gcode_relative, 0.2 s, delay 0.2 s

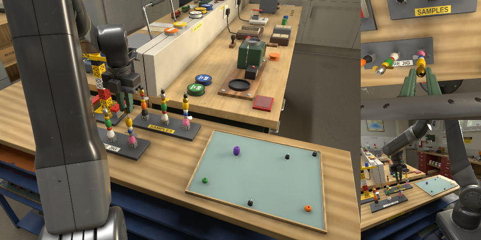R 433 317 179, 0 0 -100, 24 -97 0, 18. Base. Camera -19 -256 624, 64 50 -58, 60 -80 -3

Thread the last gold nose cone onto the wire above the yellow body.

G91 G1 X-0.8 Y-0.4 Z-8.4 A-0.1 B0.1 C0.0 S27.6
